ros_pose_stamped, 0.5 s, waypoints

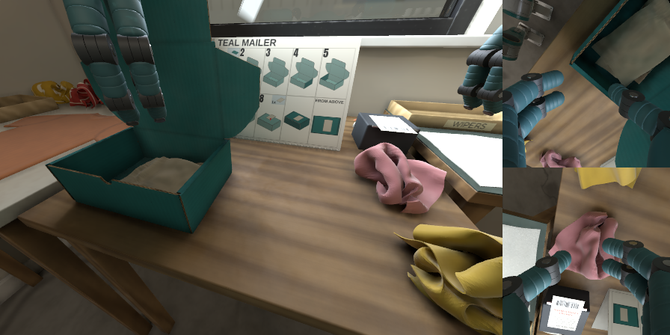R 417 -312 193, -1 0 -100, -3 100 0, 30, tips 0 -24 146, 12 24 147, -12 23 147. L 383 111 200, 0 1 -100, 92 40 0, 43, tips 0 31 145, 12 -30 146, -12 -30 146. Base. Head 0 35. Camera 193 0 245, 82 0 -57, 0 -100 0
right_pose: {position: {x: 0.4166, y: -0.3116, z: 0.1927}, orientation: {x: 0.017, y: -1.000, z: 0.000, w: 0.004}}
right_gripper: {position: 0.0299}
right_thumb: {thumb_x: 0.0000, thumb_y: -0.0235, thumb_z: 0.1456}
right_index: {index_x: 0.0115, index_y: 0.0236, index_z: 0.1468}
right_middle: {middle_x: -0.0115, middle_y: 0.0234, middle_z: 0.1468}
left_pose: {position: {x: 0.3825, y: 0.1115, z: 0.2002}, orientation: {x: -0.548, y: -0.837, z: -0.004, w: 0.005}}
left_gripper: {position: 0.0432}
left_thumb: {thumb_x: 0.0000, thumb_y: 0.0307, thumb_z: 0.1451}
left_index: {index_x: 0.0115, index_y: -0.0297, index_z: 0.1462}
left_middle: {middle_x: -0.0115, middle_y: -0.0295, middle_z: 0.1464}
base: {forward: 0.0000, left: 0.0000, turn_left: 0.000}
head: {pan: 0.001, tilt: 0.610}

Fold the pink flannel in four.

right_pose: {position: {x: 0.4121, y: -0.3069, z: 0.1712}, orientation: {x: 0.200, y: -0.980, z: -0.003, w: 0.005}}
right_gripper: {position: 0.0158}
right_thumb: {thumb_x: 0.0000, thumb_y: -0.0145, thumb_z: 0.1437}
right_index: {index_x: 0.0115, index_y: 0.0161, index_z: 0.1454}
right_middle: {middle_x: -0.0115, middle_y: 0.0156, middle_z: 0.1454}
left_pose: {position: {x: 0.3828, y: 0.1117, z: 0.2000}, orientation: {x: -0.547, y: -0.837, z: -0.005, w: 0.005}}
left_gripper: {position: 0.0438}
left_thumb: {thumb_x: 0.0000, thumb_y: 0.0310, thumb_z: 0.1451}
left_index: {index_x: 0.0115, index_y: -0.0301, index_z: 0.1463}
left_middle: {middle_x: -0.0115, middle_y: -0.0299, middle_z: 0.1464}
head: {pan: -0.001, tilt: 0.608}
